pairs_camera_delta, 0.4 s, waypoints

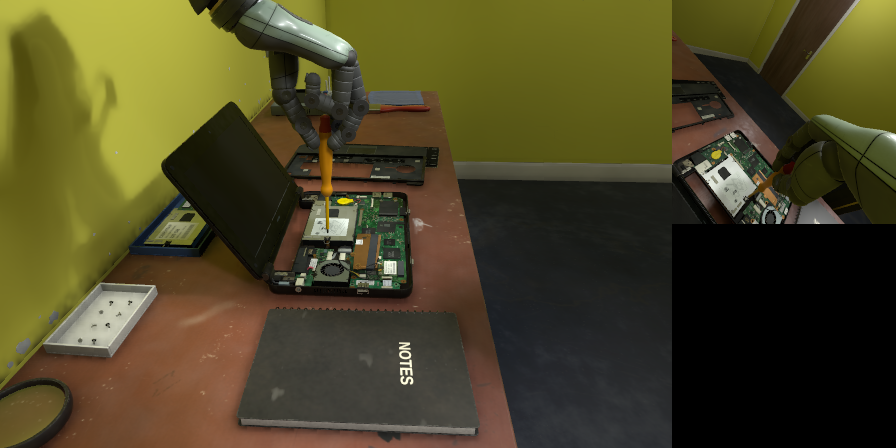R -17 -110 589, 11 87 48, 98 -17 8, 4, tips 20 45 148, 31 66 150, 8 69 150, -14 52 67. Camera 359, -4 -87 -49

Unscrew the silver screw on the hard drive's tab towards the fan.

position x=+0 y=+1 z=+1 rotation rx=+0.0 ry=+5.4 rz=+2.9 grip=-4 thumb thumb_x=+1 thumb_y=+12 thumb_z=-4 index index_x=-2 index_y=-6 index_z=-3 middle middle_x=+0 middle_y=-11 middle_z=-5 ring ring_x=+0 ring_y=+0 ring_z=+0
